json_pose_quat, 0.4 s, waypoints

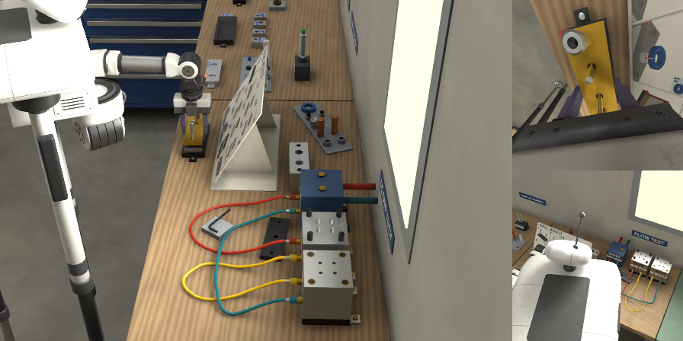R 540 259 59, 0 -1 -100, 94 -35 0, 56. Base. Camera 157 -1522 1230, 25 77 -59, 95 -32 -1
{"arm": {"position": [0.540, 0.259, 0.059], "rotation": [0.003, 0.822, 0.569, -0.001], "gripper": 0.056}, "base": [0.000, 0.000, 0.000]}

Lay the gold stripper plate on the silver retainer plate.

{"arm": {"position": [0.540, 0.259, 0.049], "rotation": [0.002, 0.823, 0.568, -0.001], "gripper": 0.046}}
